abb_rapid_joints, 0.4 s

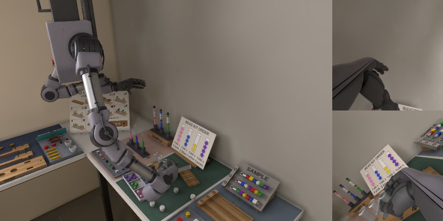R joints -9 33 49 144 -69 -49, 316 -333 831, 20 96 -18, 98 -20 2, 28, tips 15 25 124, 22 67 126, 5 67 125, -12 42 58, -28 39 53. L joints -37 6 140 77 -29 -4, 344 108 1104, 40 -89 -22, -88 -30 -37, 96, tips 15 12 123, 26 -105 124, 5 -106 125, -16 -106 121, -40 -102 103. Torso joints 585. Base. Camera -98 -1221 1560, 39 82 -41, 90 -44 -3
T_ROB_R: MoveAbsJ [-9.2,32.6,49.5,143.7,-69.0,-48.7], vmax, fine, tool0;
T_ROB_R: g_MoveTo 27.8;
T_ROB_R: Set_thumb [14.8,24.5,124.4];
T_ROB_R: Set_index [22.3,67.3,125.6];
T_ROB_R: Set_middle [5.0,67.2,125.4];
T_ROB_R: Set_ring [-11.6,41.9,57.7];
T_ROB_R: Set_little [-27.5,39.3,52.8];
T_ROB_L: MoveAbsJ [-37.3,6.0,139.8,77.3,-28.6,-4.0], vmax, fine, tool0;
T_ROB_L: g_MoveTo 96.0;
T_ROB_L: Set_thumb [15.0,12.1,123.1];
T_ROB_L: Set_index [25.9,-105.4,124.4];
T_ROB_L: Set_middle [5.0,-106.2,125.3];
T_ROB_L: Set_ring [-16.1,-106.0,121.4];
T_ROB_L: Set_little [-39.7,-102.0,103.2];
Set_torso [585.3];
Set_base [0.0,0.0,0.0];

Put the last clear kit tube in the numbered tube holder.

T_ROB_R: MoveAbsJ [-20.4,39.4,69.8,148.4,-53.0,-42.1], vmax, fine, tool0;
T_ROB_R: g_MoveTo 27.9;
T_ROB_R: Set_thumb [14.8,24.6,124.4];
T_ROB_R: Set_index [22.0,68.4,125.6];
T_ROB_R: Set_middle [5.0,68.3,125.4];
T_ROB_R: Set_ring [-11.6,40.5,64.9];
T_ROB_R: Set_little [-27.0,37.8,58.3];
T_ROB_L: Set_thumb [15.0,12.0,123.1];
T_ROB_L: Set_ring [-16.2,-106.1,121.3];
Set_base [-0.1,0.0,0.0];
